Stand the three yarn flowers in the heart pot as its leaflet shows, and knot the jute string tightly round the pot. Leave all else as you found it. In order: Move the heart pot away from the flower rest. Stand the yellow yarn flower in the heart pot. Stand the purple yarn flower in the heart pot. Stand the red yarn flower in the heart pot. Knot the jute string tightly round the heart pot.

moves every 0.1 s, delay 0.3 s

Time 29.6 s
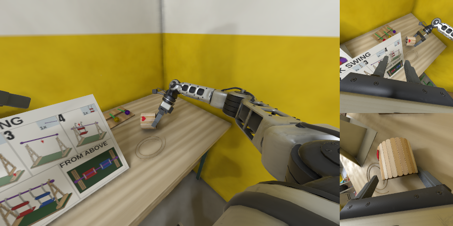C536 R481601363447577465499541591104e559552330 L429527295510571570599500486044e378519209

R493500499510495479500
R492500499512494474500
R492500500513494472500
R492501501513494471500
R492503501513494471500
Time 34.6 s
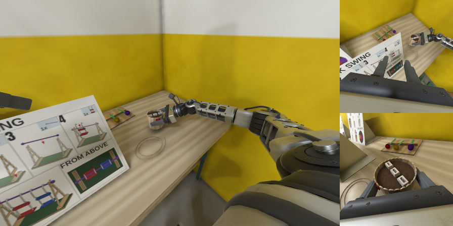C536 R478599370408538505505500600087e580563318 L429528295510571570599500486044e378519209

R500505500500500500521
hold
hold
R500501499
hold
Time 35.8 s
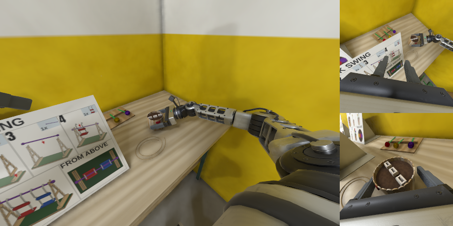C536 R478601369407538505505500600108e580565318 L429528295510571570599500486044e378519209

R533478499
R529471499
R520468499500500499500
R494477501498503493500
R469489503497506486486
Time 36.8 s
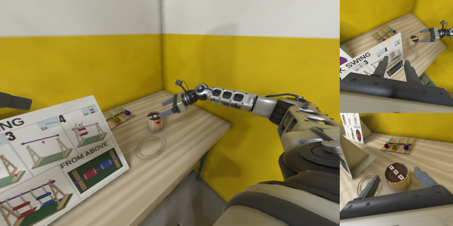C536 R487584370414551509512501599094e589551317 L429528295510571570599500486044e378519209

R439503504499504493487e441493521
R441502504499504492500e440495514
R443504504498504492490e437495508
R441507504498505490500
R441511504498506488500
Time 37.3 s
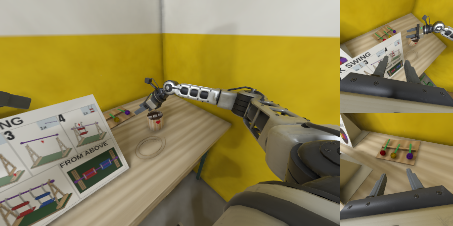C536 R457585372423562514519502598054e562551330 L429528295510571570599500486044e378519209

R455516503499506489500
R474520502499505490500
R490517502499503494500
R497511500
hold
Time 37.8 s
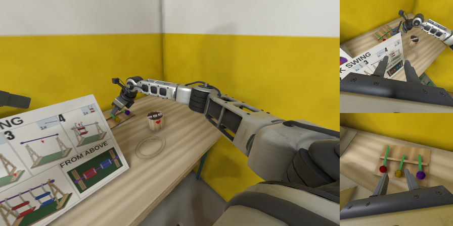C536 R428589375437575517527501596044e526547330 L429528295510571570599500486044e379519210

hold
hold
R500505500
R500510501
R499518501
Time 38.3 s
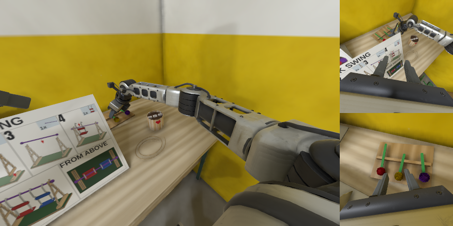C536 R425594375441579518530500596044e519547328 L429528295510571570599500486044e378519209

R498523500
R498522500
R499518501
R500511501
R501507500500501500460
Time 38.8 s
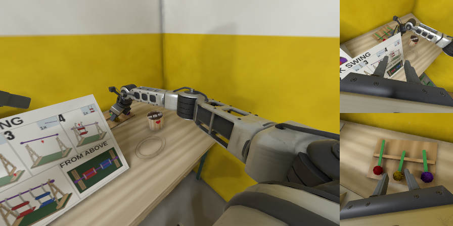C536 R424601375441579518530500596044e517551326 L429528295510571570599500486044e378519209

R500503500500501500460
R500501500500500500470
hold
hold
hold
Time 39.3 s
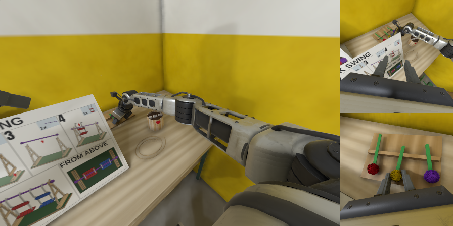C536 R424607376441579519530500595030e516553325 L429528295510571570599500486044e378519209

R500500500
R500496500
R500490500
R500478500501499499500
R502467499502497498500
R505453498506490492500
R509444497511482485500
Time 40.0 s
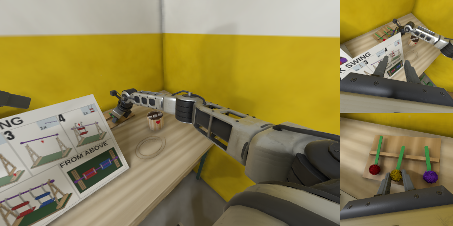C536 R424604375441579518530500595030e516552326 L429528295510571570599500486044e378519209

R511439496513478481500
R514441495514477481500
R520448493514477481500
R526458492514477481500
R529472491514476480500
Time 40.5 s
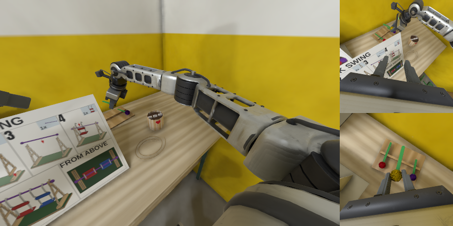C536 R428577374455587518502480598030e515537328 L429528295510571570599500486044e378519209

R530482491515475479500
R532490491516474478500
R534493489515474478500
R537496488515475478500
R538498488515475479500
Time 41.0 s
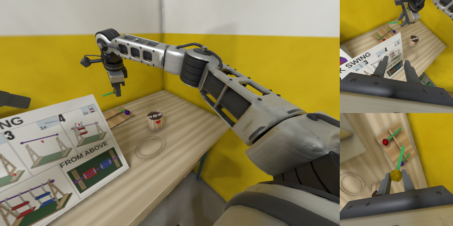C536 R442559369479593528450464579030e519522328 L429528295510571570599500486044e379519209

R537500488515474479500
R535501489515474479500
R531501490515475479500
R527502492516475479500
R526504492516475479500
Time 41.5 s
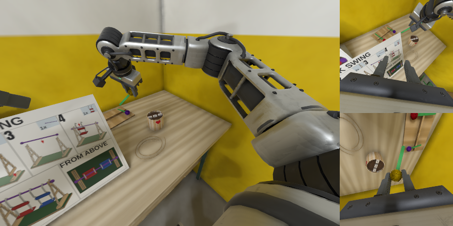C536 R462557363497587549409477535030e534516330 L429528295510571570599500486044e378519209

R525506492515475479500
R519509494515475479500
R512511498515475479500
R506512502514477481500
R501511507512481484500
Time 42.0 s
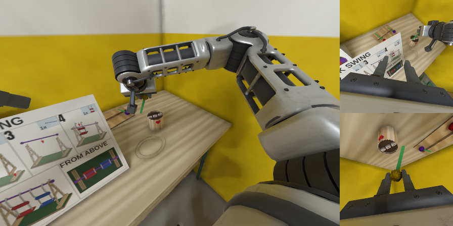C536 R476559358499570572402512487030e546512330 L429528295510571570599500486044e378519209

R495511515507489491500
R491512522
R491513520
R494512513500500500500
R497509506
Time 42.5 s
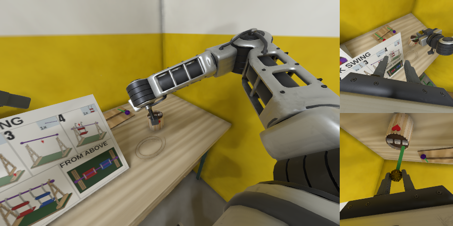C536 R477565363491556583417542463030e550513330 L429528295510571570599500486044e378519209

R499506502
hold
R500501499
hold
hold
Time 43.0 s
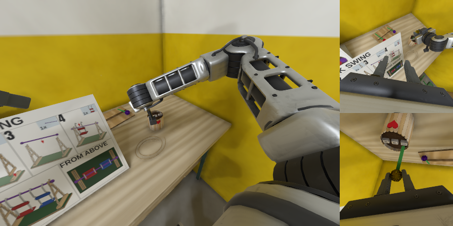C536 R475570368491556583418542463030e547516331 L429528295510571570599500486044e378519209

hold
R500501500
R501502499
R501503499
R500503501
R499503503
R498503503
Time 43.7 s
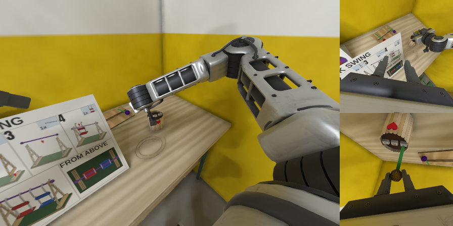C536 R475571367491556583417542463030e547517331 L429528295510571570599500486044e378519209

R499503502
R499503502
R500503501
R500503499
R501504498
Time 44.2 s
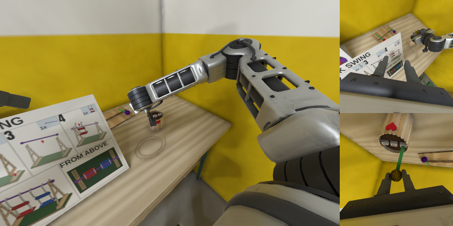C536 R475573368491556583417542463030e547517332 L429528295510571570599500486044e378519209

R500506498
R500507499
R500506500
R500506500e499499500
R500506500
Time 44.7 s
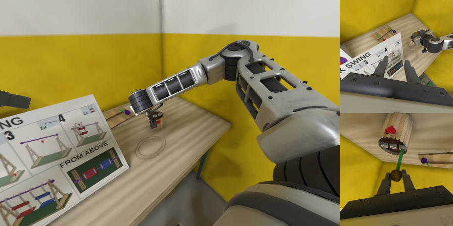C536 R475575368491555583417542463030e546518332 L429528295510571570599500486044e378519209

R500505500
R500505500
R500505500
R500504499
hold
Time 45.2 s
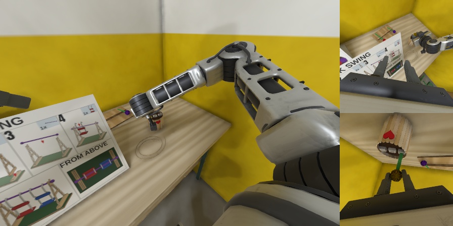C536 R475578368491556583417542463030e545519332 L429528295510571570599500486044e378519209

hold
R500500500499500500510
hold
R500499500500500500500
R500497498
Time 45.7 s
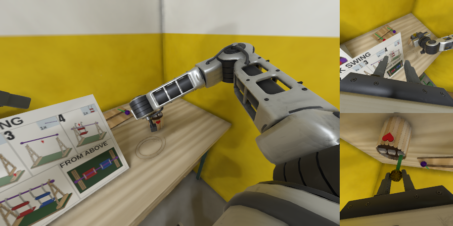C536 R475579368491556583417542463032e545520332 L429528295510571570599500486044e378519209

R501494495
R502488489
R502482484
R502472481
R502463481
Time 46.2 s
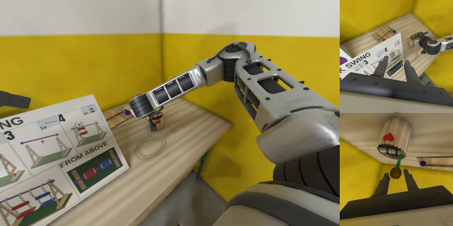C536 R475578367491556582418542462040e545519332 L429528295510571570599500486044e378519209

R500466493498506506500
R496478512494515516500
R493490530491522524500
R491496538489525527500
R490499537489526528500
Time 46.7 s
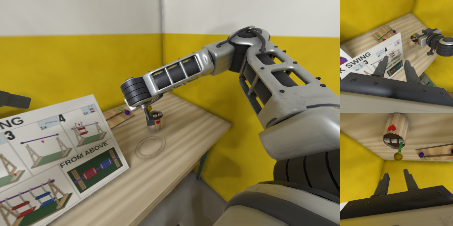C536 R475562360492557582413536467040e547512330 L429528295510571570599500486044e378519210

R490501532490526528500
R490506526490526528500
R490510519490526528500
R488515513490526528500
R484520508490525528500
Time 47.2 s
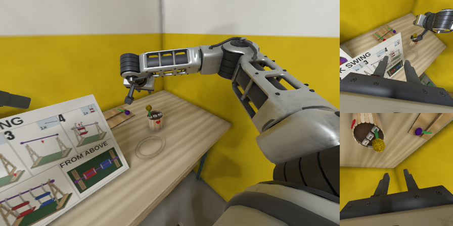C536 R471561378497569572402485511040e545517332 L429528295510571570599500486044e378519209

R480521506490525528500
R479518505490526528503
R477516505490526528500
R475516506490526528500
R473516508490526528500
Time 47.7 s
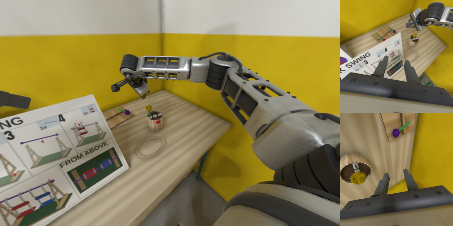C536 R463570384490579561438447558040e539526333 L429528295510571570599500486044e378519209

R472516509490526528500
R473515508490525528500
R475514507490525528500
R476515507490526528500
R476517507490526528500
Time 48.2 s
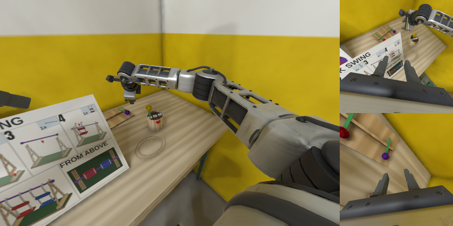C536 R449579388476581554503445584043e530536332 L429528295510571570599500486044e378519209

R483514506493519521500
R492506503497509510500
hold
R500500499
hold
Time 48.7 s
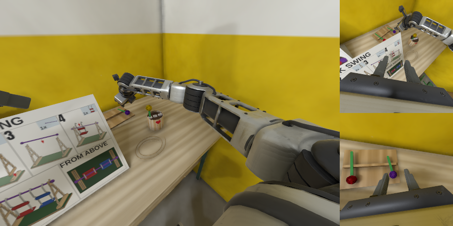C536 R438586391463576554557472578043e523545330 L429528295510571570599500486044e379519209

hold
R498504501497506507500
R494510503493517518500
R493515503492520521500
R494517502494516517500
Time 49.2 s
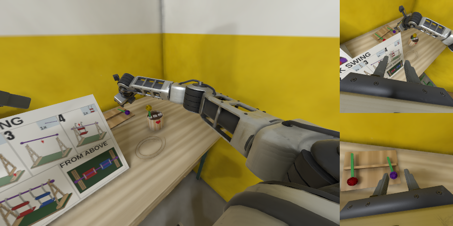C536 R438586391462575554558473577043e523545330 L429528295510571570599500486044e378519209

R496515501496509510500
R498510500
R499505500
hold
hold
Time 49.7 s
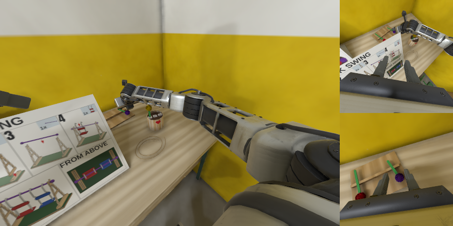C536 R435594392457570557580500560043e523552328 L429528295510571570599500486044e378519209

R501501500
R501504501
R500509502
R500516503
R500522503
R500522503
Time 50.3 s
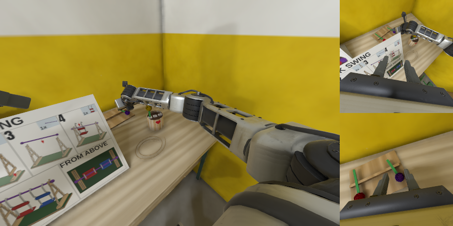C536 R435595392457570557580500560043e523553328 L429528295510571570599500486044e378519209

R499517502
R500511501
R500507500501500500460
R500503500501501500460
R500501499500501500460
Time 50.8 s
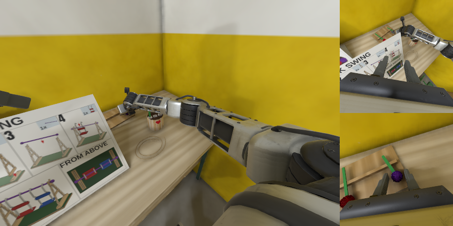C536 R435605394457570557580500560043e520557326 L429528295510571570599500486044e378519209

hold
R500501500
hold
R500500500
R500496500
R500489500
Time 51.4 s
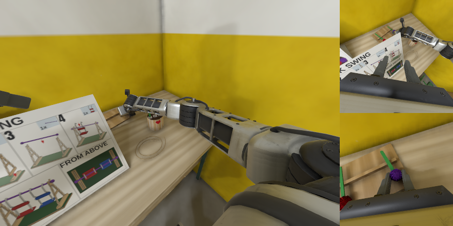C536 R435607394457569558580500560029e520558325 L429528295510571570599500486044e378519210

R500477500501499500500
R501465500502497498500
R504451499506492494500e514475511
R505439497510486490500e517468512
R507435497511483487500
R508435496512483486500
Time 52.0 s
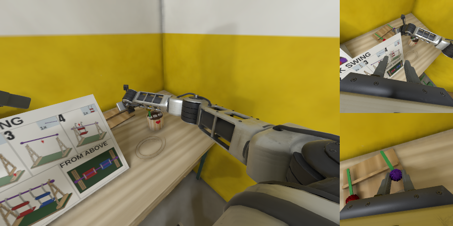C536 R435598394457569558579498561029e522554327 L429528295510571570599500486044e378519209

R510438495512483487500
R513442493512483487500
R519453490513482486500
R525464487515480484500
R530477485517477483500
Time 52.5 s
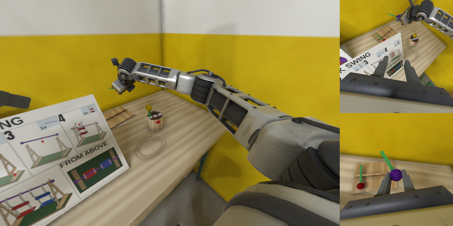C536 R439564392455567559555468577029e530537332 L429528295510571570599500486044e379519209

R533485483518475481500
R538493481518475480500
R542498479518474480500
R543501478518474480500
R542502478518474481500
